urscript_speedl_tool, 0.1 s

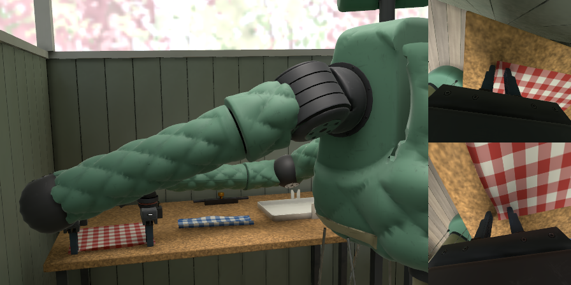R -227 497 1345, -1 100 2, -24 -2 97, 33. L -458 497 1288, 0 100 2, -24 -2 97, 21. Base. Camera 510, 0 13 99, 100 3 0

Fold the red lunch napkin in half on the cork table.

speedl(in_tool([-0.005, 0.005, 0.002, 0.00, 0.00, 0.00]), a=5) # right
rq_move(247) # right
speedl(in_tool([0.000, 0.000, 0.000, 0.02, 0.01, 0.00]), a=5) # left
rq_move(231) # left
set_base([0.000, 0.000, 0.00])
